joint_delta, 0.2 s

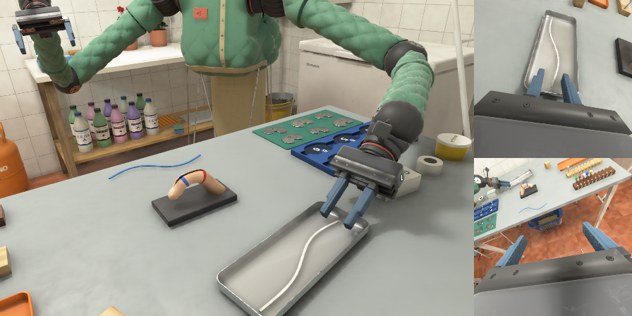R joints 37 41 -16 122 -110 77 3, 751 -210 242, 54 63 -55, 72 -69 -7, 110. L joints 48 60 -47 76 -85 36 -30, 970 578 23, 75 -37 -54, -44 -90 0, 34. Torso joints 606. Camera 1467 586 374, -83 -31 -45, -34 94 -2

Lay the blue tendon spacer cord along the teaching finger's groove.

L505504500505497505508500
